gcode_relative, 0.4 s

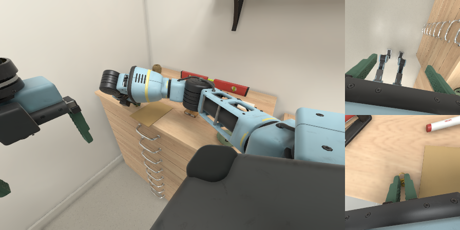R 670 -405 16, 22 -57 -79, -94 -35 0, 11. L 430 -47 186, 0 0 -100, 0 -100 0, 110. Camera 186 -69 378, 47 -63 -62, -80 -60 0

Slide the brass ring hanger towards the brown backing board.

T1 G91 G1 X-0.5 Y0.6 Z1.0 A0.0 B0.0 C0.0 S21.8
